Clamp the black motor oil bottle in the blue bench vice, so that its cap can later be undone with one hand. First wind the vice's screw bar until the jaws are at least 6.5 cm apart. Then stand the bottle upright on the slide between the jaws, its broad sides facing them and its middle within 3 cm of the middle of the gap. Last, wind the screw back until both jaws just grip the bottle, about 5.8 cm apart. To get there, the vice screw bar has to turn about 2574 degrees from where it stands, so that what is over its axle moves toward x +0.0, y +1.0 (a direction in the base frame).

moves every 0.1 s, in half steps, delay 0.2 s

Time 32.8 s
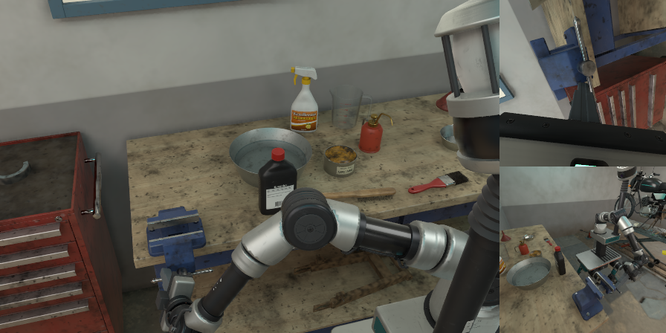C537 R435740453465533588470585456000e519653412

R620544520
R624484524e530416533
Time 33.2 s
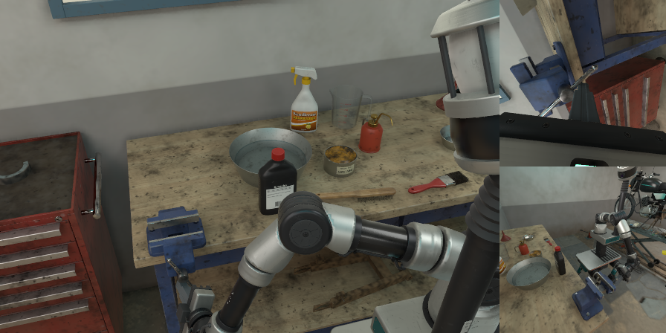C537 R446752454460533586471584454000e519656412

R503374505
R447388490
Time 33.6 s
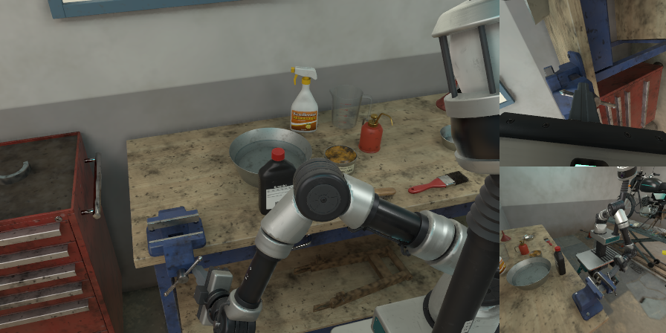C537 R455736455461535585472584453000e526639416

R382534467
R417578472
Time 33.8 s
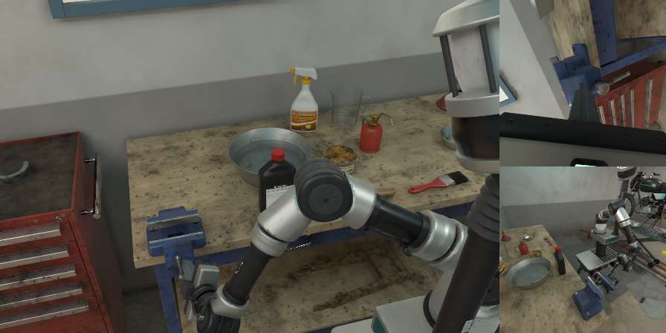C537 R447732454464536586472584454000e526638415

R453590479
R478572487
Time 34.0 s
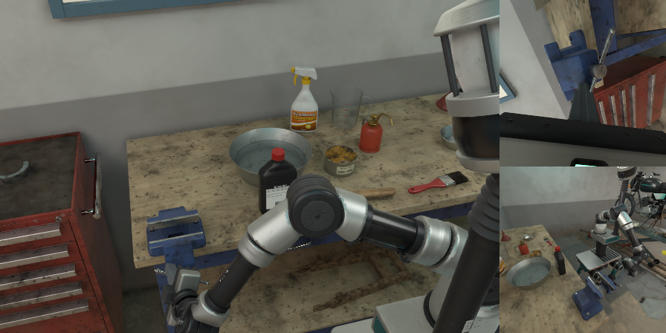C537 R437735451464534587471584454000e522646412

hold
R499518494
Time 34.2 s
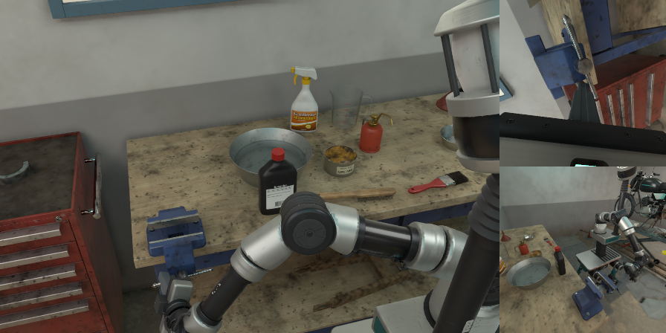C537 R433741450464534587471584455000e519654410

hold
hold
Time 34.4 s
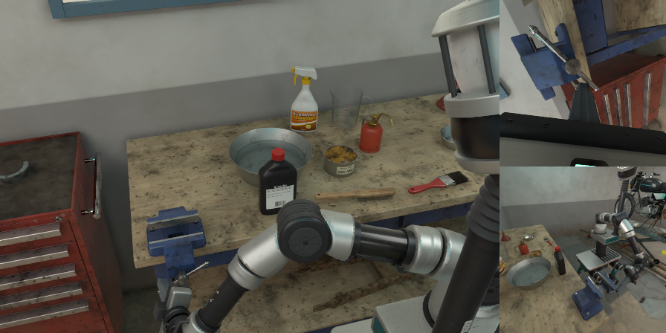C537 R433745450463534586471584455000e518658409

R522468485494496499500
R544430474486492498500e537394526
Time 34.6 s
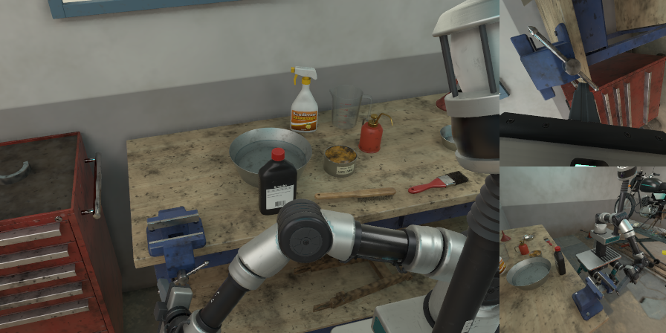C537 R433745449462534586471584454000e518658409

R566398475478488497500
R574396495473488494500
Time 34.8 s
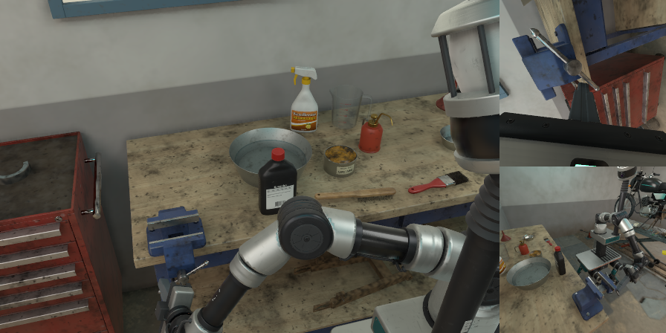C537 R434743448461535585472583453000e518657409

R577404523471486494500
R580414546471486494500
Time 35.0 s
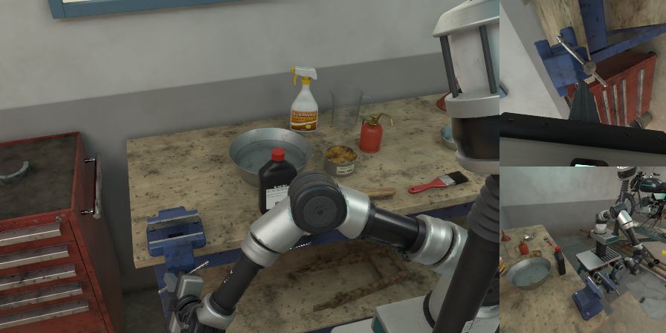C537 R440733446458541581475580446000e523643412

R583428571471486494500
R578442586469486493515
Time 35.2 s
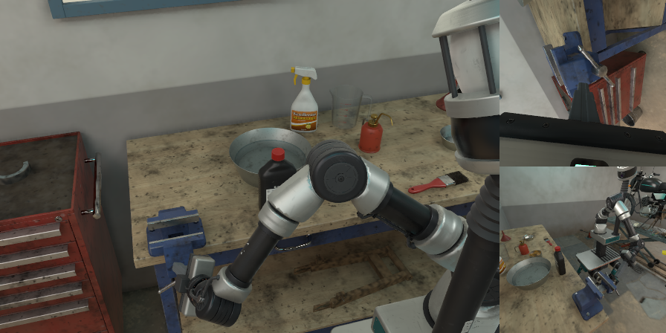C537 R447725448455549575479575438000e532629417

R574452600469486493500
R572458603469484493532
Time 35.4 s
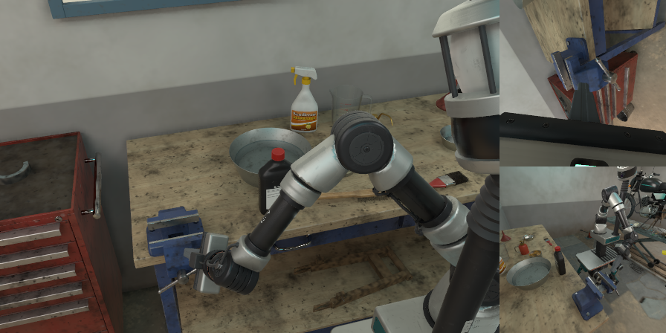C537 R454719454453556568483570431000e543618423

R572460603471484494500
R570462601471486494517
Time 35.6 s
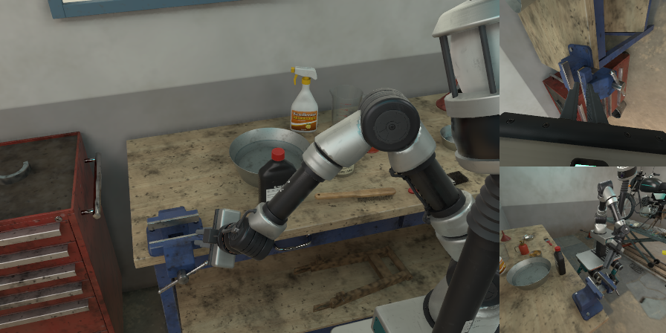C537 R460715463451563560488563424026e554609428

R563464592472488496500
R553466580476488497500
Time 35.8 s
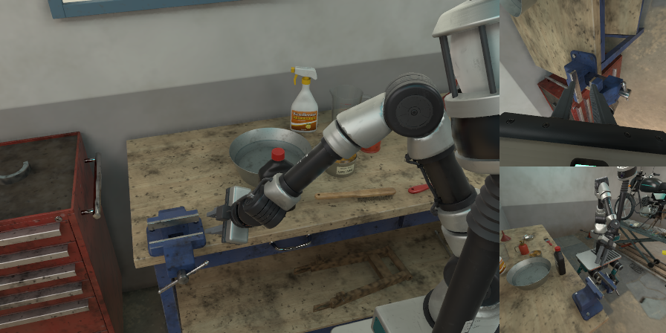C537 R467711472450569552493556418043e565604430

R548468574478488497517
R546470573478488497500
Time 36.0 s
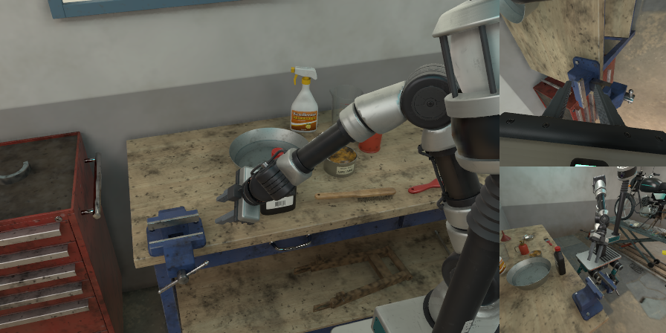C537 R473708480449574544496549413049e573600432

R548470576478488497500e588520590
R553468578476486497517e595532599
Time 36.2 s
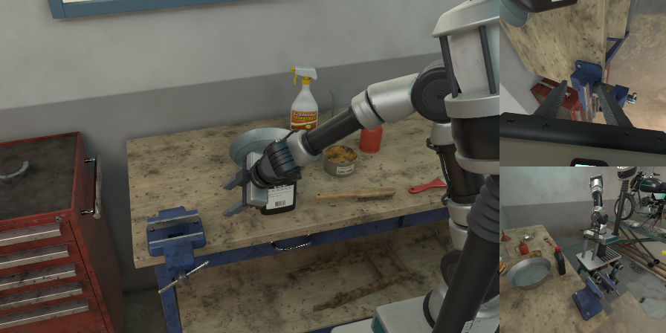C537 R477705487449577538500544410066e579599435

R562464586474484496500
R569462595470484496518
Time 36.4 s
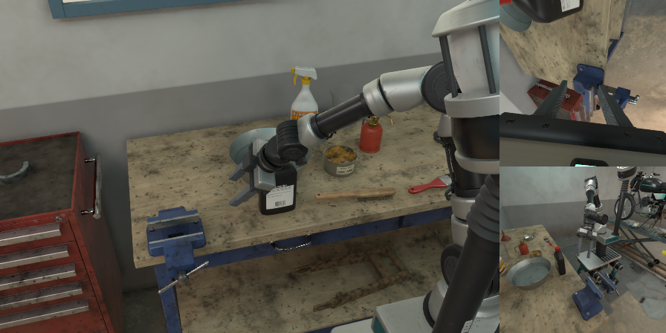C537 R481703494448580531503538407077e587601443

R576462602468484495500
R578466600468484495509
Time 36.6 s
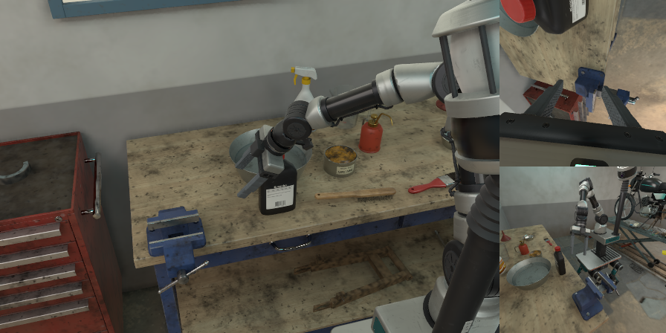C537 R486700501448583522508530405094e595604452

R583472599470484496500
R582478593472484496500
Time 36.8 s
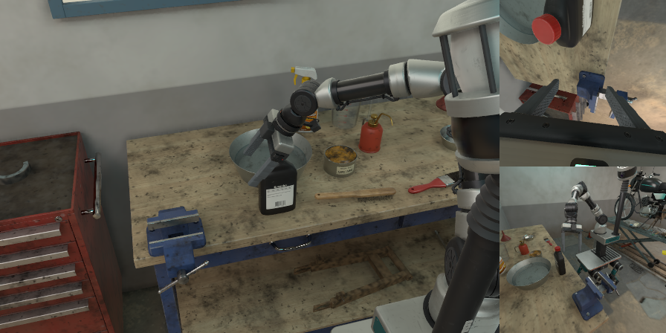C537 R493696510449585511513521403109e604611462

R577484584474486496500
R561492565480490497500
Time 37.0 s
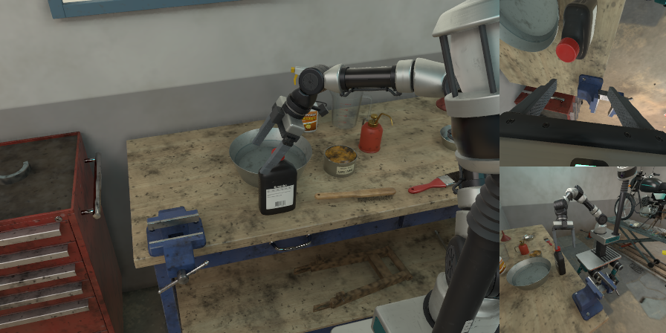C537 R500693519450586501518512402110e609618470

R535498537488494498500
R514500514
